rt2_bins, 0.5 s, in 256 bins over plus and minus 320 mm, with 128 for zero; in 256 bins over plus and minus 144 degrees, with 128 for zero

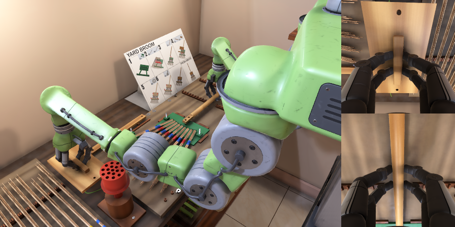R 487 -399 50, 0 -1 -100, -100 0 0, 16, tips 18 -15 146, 18 16 146, -18 16 146, -18 -16 146. L 603 300 97, 0 0 -100, 0 100 0, 12, tips 18 13 146, 18 -14 146, -18 -14 146, -18 13 146. Base. Camera -34 554 748, 52 -61 -60, -77 -64 -2

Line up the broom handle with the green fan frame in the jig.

0 128 128 123 128 128 128 253 128 128 128 128 128 128 128 128 128 128 128 128 115 80 128 128 128 128 254 128 128 128 128 128 128 128 128 128 128 128 128 128 128 128
